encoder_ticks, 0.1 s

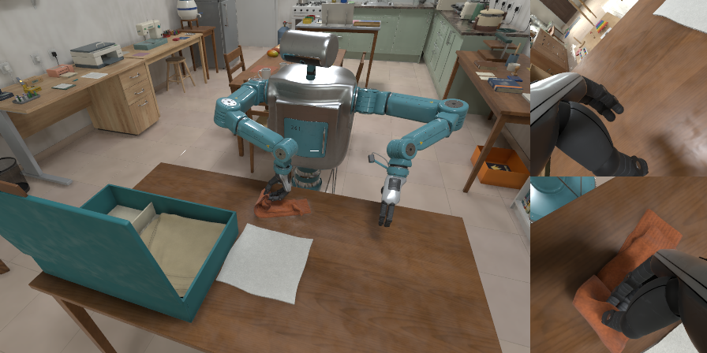R joints 108 8 -105 84 93 -83 -29, 497 -65 863, 18 -68 -71, -17 69 -70, 2, tips 15 37 124, 20 54 125, 4 53 125. L joints 118 75 -112 117 62 -56 52, 529 347 902, 0 0 -100, -100 0 0, 64, tips 15 -7 124, 21 -86 125, 4 -86 126. Torso joints 218. Base. Camera 1305 206 1592, -75 -26 -60, -31 95 -2
3272,2141,854,3007,3108,1104,1718,2,15,37,124,20,54,125,4,53,125,3396,2896,769,3380,2756,1407,2640,64,15,-7,124,21,-86,125,4,-86,126,218,0,0,2048

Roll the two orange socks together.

3271,2084,824,2976,3087,1070,1739,0,16,50,119,20,46,122,4,49,123,3396,2896,769,3381,2756,1407,2640,64,15,-7,124,21,-86,125,4,-86,126,218,0,0,2048
